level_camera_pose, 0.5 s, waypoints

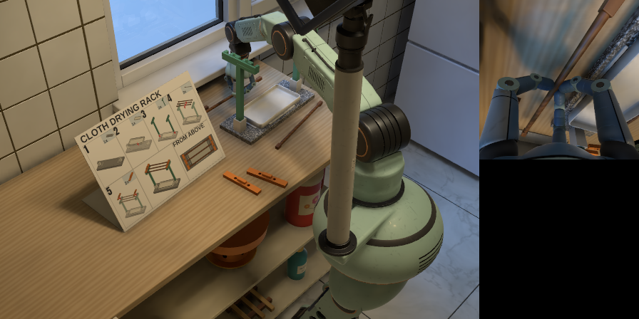R 0 1252 1723, 0 100 0, 70 1 -71, 6, tips 0 -17 133, 7 4 132, -7 5 132. Base. Camera 1289, 0 67 74, 100 0 0
R500813681500600500570501429006t500500500i500500500m500500500 B500500500

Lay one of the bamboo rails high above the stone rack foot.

R502764678500600501571500429000t500506497i494496495m506496495
